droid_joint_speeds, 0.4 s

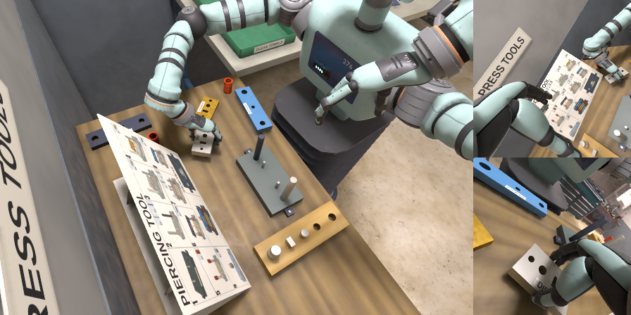R joints 79 43 -63 80 150 -106 -53, 478 -91 43, 0 0 -100, -74 68 0, 49, tips 13 8 105, 20 69 105, 5 69 105. L joints 114 85 -45 109 150 -117 73, 400 212 421, 0 0 -100, -89 46 0, 81, tips 13 10 103, 18 -89 104, 3 -90 105. Torso joints 214. Base. Camera 731 335 741, -36 -39 -85, -82 57 9

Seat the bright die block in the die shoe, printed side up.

[0.00, 0.01, 0.00, 0.01, 0.01, -0.01, 0.01, 0.57, 0.000, 0.000, 0.000, 0.000, 0.000, 0.000, 0.000, 0.000, 0.000, 0.00, 0.00, 0.00, 0.00, 0.00, 0.00, 0.00, 0.00, 0.000, 0.000, 0.000, 0.000, 0.000, 0.000, 0.000, 0.000, 0.000, 0.000, 0.000, 0.000, 0.000]
